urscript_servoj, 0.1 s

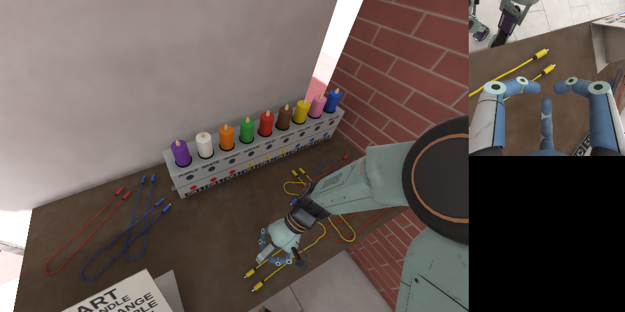R joints -26 31 124 32 48 -100, 193 234 66, -56 22 -80, -6 95 31, 24, tips 0 -20 133, 17 10 132, -17 9 132. Torso joints 270. Base. Head 30 51. Camera 39 248 714, 54 32 -78, 51 -86 0
servoj([-0.4557, 0.5390, 2.1695, 0.5567, 0.8396, -1.7443])
rq_move(213)
set_thumb([0.000, -0.020, 0.133])
set_index([0.017, 0.010, 0.132])
set_middle([-0.017, 0.009, 0.132])
set_torso([0.270])
set_base([0.000, 0.000, 0.0000])
set_head([0.5301, 0.8901])

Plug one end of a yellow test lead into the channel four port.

servoj([-0.4589, 0.5457, 2.1772, 0.5687, 0.8250, -1.7514])
rq_move(212)
set_thumb([0.000, -0.021, 0.133])
set_index([0.018, 0.010, 0.133])
set_middle([-0.018, 0.010, 0.133])
